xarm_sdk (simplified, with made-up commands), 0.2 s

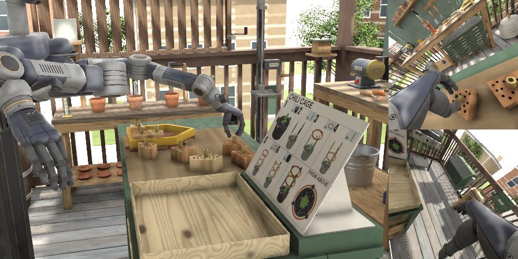R 323 -574 249, 3 -3 -100, 78 -63 5, 96, tips 15 -12 123, 21 106 124, 4 106 125, -13 107 122, -28 104 102. L 731 235 97, 5 2 -100, -89 -46 -5, 24, tips 15 -27 124, 24 -67 126, 6 -66 125, -10 -40 66, -22 -39 60. Base. Camera 657 -1353 559, -5 96 -27, 100 4 -3
right.set_servo_cartesian([323.0, -573.9, 249.1, 177.2, 0.2, 51.0])
right.set_gripper_position(850)
right.move_thumb(15.0, -12.1, 123.1)
right.move_index(21.1, 105.6, 124.2)
right.move_middle(4.0, 106.3, 125.3)
right.move_ring(-12.5, 106.7, 121.6)
right.move_little(-28.1, 104.4, 102.2)
left.set_servo_cartesian([730.5, 235.2, 97.2, -177.0, -0.3, -62.6])
left.set_gripper_position(213)
left.move_thumb(14.6, -27.4, 124.3)
left.move_index(24.4, -66.8, 125.8)
left.move_middle(6.3, -66.1, 125.0)
left.move_ring(-10.1, -40.5, 66.2)
left.move_little(-21.5, -39.1, 59.6)
base.move(0.0, 0.0, 0.0)

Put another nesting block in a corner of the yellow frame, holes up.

left.set_servo_cartesian([729.9, 235.0, 83.3, -177.0, -0.3, -62.6])
left.set_gripper_position(128)
left.move_thumb(14.6, -32.4, 124.3)
left.move_index(23.4, -60.8, 124.8)
left.move_middle(6.3, -62.1, 125.0)
left.move_ring(-10.2, -40.5, 66.0)
left.move_little(-20.9, -39.2, 59.0)
